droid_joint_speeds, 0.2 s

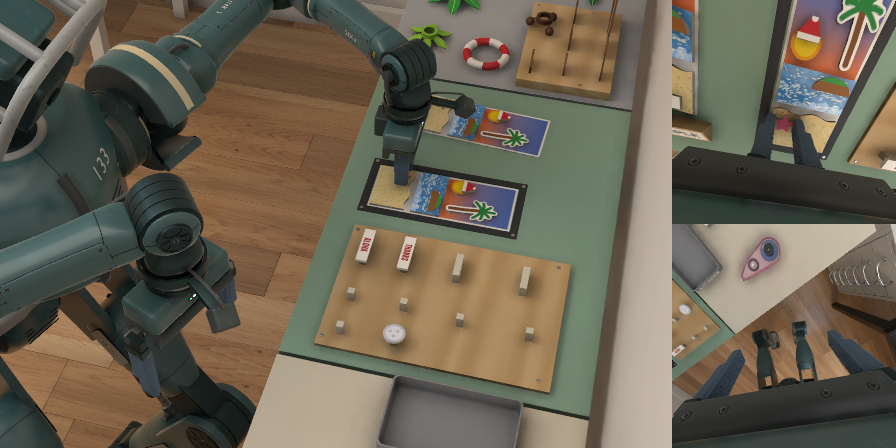R joints 138 24 -105 87 -47 98 -119, 407 -87 259, 0 0 -100, 0 -100 0, 110. L joints 77 100 -74 116 -86 92 -141, 307 472 13, -1 0 -100, 38 -92 0, 23. Torso joints 249. Base. Camera 972 -547 1234, -41 53 -74, 80 60 -2

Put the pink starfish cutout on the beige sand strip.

[0.00, 0.00, 0.00, 0.00, 0.00, 0.00, 0.00, 0.00, -0.01, 0.01, -0.01, 0.02, 0.00, -0.01, 0.00, 0.65, 0.000, 0.000, 0.000, 0.00]
